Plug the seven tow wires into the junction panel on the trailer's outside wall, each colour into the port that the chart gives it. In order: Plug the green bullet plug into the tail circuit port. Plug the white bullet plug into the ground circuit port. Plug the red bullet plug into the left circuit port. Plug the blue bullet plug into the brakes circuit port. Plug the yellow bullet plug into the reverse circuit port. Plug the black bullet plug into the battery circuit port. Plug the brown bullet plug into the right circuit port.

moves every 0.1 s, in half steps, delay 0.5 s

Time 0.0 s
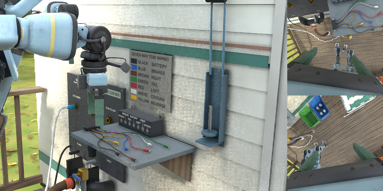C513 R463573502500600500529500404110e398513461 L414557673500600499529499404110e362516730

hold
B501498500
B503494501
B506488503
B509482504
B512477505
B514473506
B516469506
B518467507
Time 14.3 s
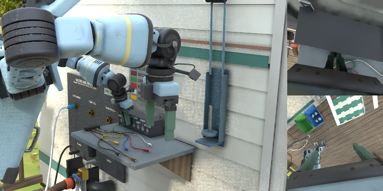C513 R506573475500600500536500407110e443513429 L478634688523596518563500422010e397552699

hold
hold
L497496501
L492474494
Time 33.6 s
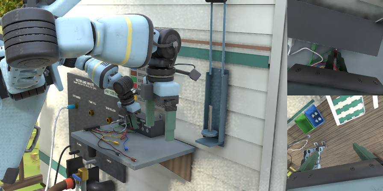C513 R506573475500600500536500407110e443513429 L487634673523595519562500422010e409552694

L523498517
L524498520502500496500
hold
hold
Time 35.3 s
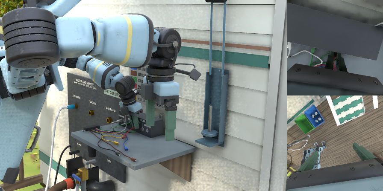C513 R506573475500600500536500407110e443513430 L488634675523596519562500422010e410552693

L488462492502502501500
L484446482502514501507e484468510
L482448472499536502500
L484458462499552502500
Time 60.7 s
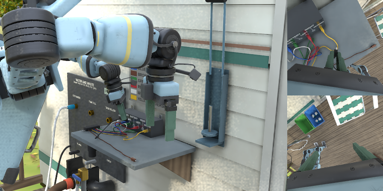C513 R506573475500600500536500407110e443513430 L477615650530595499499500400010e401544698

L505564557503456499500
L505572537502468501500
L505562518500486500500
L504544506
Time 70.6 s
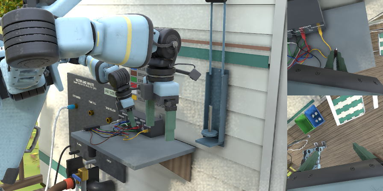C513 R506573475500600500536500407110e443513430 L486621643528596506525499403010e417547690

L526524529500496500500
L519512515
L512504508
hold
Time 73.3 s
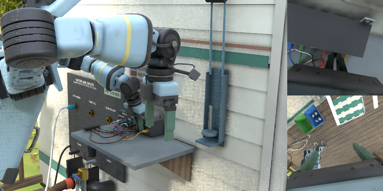C513 R506573475500600500536500407110e443513430 L494634668522596518562501421010e416554690

L498500499500500500500
hold
hold
hold
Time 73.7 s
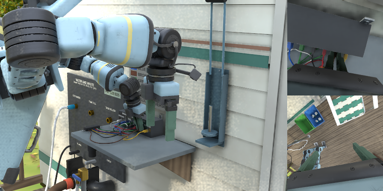C513 R506573475500600500536500407110e443513430 L494634668523595519562500422010e416554690

L500500500
hold
hold
hold
L500500500500500500512
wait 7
L498496499
L492480494
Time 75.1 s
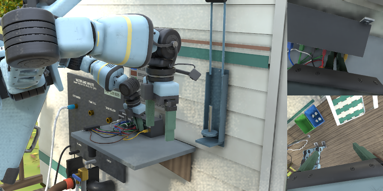C513 R506573475500600500536500407110e443513430 L494634668523595519562500422013e416554690

L482460487500500500540
L471442478500500500540
L461434469500500500540
L453434463500500500536e478466514
L447440458e479466512
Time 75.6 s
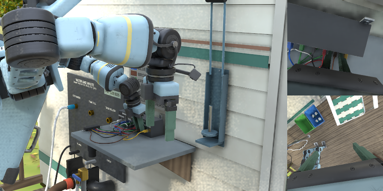C513 R506573475500600500536500407110e443513430 L493633668523595519562500422022e415554690

L445446457
L447452458
L454462466
L470472475
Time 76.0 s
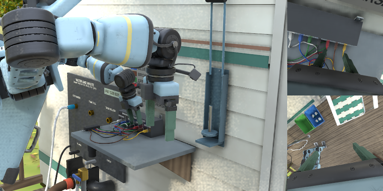C513 R506573475500600500536500407110e443513430 L486621662524595519562500422066e410547694

L485488489
hold
L500500500
hold
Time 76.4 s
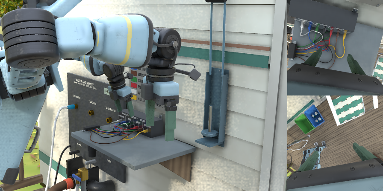C513 R506573475500600500536500407110e443513430 L476610654524595519562500422080e407544695

hold
hold
hold
hold
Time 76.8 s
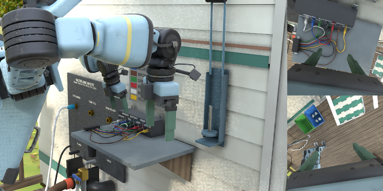C513 R506573475500600500536500407110e443513430 L472607651523595519562500422080e405542696

hold
hold
hold
hold
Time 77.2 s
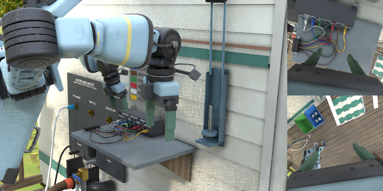C513 R506573475500600500536500407110e443513430 L472607651523595519562500422080e406542696

hold
hold
hold
hold
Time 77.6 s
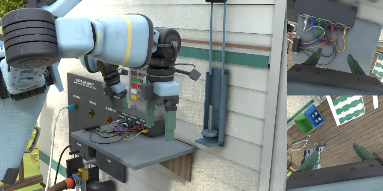C513 R506573475500600500536500407110e443513430 L472607651523595519562500422080e406542696

done
